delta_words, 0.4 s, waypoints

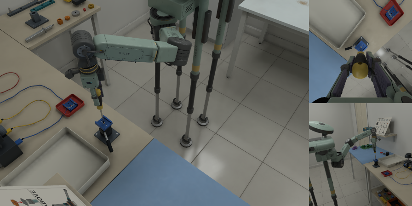R -230 766 677, 0 100 -1, -6 1 100, 31. Base. Camera 1025, -1 76 65, 100 1 0

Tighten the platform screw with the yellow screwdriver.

R left 2 down 3 away 1 cw 55 close 9 B500500500
